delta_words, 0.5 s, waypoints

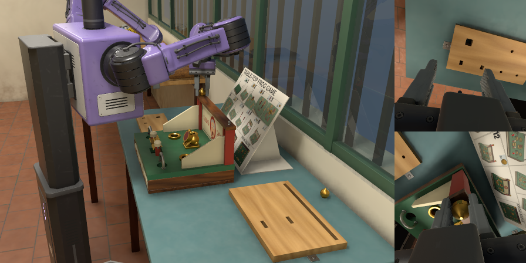R 21 440 1444, 0 100 0, 100 0 -7, 27. L -188 482 1710, 0 100 0, 32 0 -95, 69. Base. Camera 653, 0 38 92, 100 0 0

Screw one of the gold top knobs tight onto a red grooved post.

R right 3 up 1 near 1 cw 46 close 10 L right 0 B500500500
